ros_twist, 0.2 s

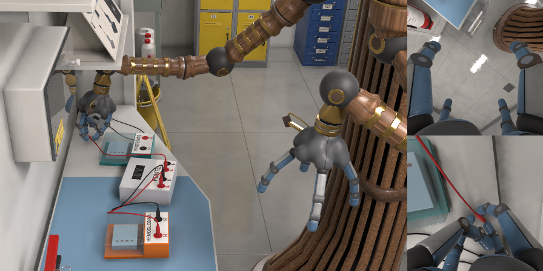R 822 -399 22, 24 6 -97, 37 -93 4, 0, tips 0 34 122, 20 0 179, 0 45 179, -14 0 179. L 372 455 317, 9 -5 -99, -31 -95 2, 195, tips 0 110 179, 110 0 179, 0 -110 179, -110 0 179. Base. Camera 911 1438 1127, -23 -82 -52, -97 25 3

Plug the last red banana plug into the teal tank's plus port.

right_twist: {linear: {x: 0.000, y: 0.000, z: 0.000}, angular: {x: 0.00, y: 0.00, z: 0.00}}
right_gripper: {position: 0.000}
right_thumb: {thumb_x: 0.000, thumb_y: 0.000, thumb_z: 0.000}
right_index: {index_x: -0.011, index_y: 0.000, index_z: 0.001}
right_middle: {middle_x: 0.001, middle_y: 0.006, middle_z: 0.005}
right_ring: {ring_x: 0.000, ring_y: 0.000, ring_z: 0.000}
left_twist: {linear: {x: 0.000, y: 0.000, z: 0.000}, angular: {x: 0.00, y: 0.00, z: 0.00}}
left_gripper: {position: 0.195}
left_thumb: {thumb_x: 0.000, thumb_y: 0.000, thumb_z: 0.000}
left_index: {index_x: 0.000, index_y: 0.000, index_z: 0.000}
left_middle: {middle_x: 0.000, middle_y: 0.000, middle_z: 0.000}
left_ring: {ring_x: 0.000, ring_y: 0.000, ring_z: 0.000}
cmd_vel: {linear: {x: 0.000, y: 0.000}, angular: {z: 0.00}}
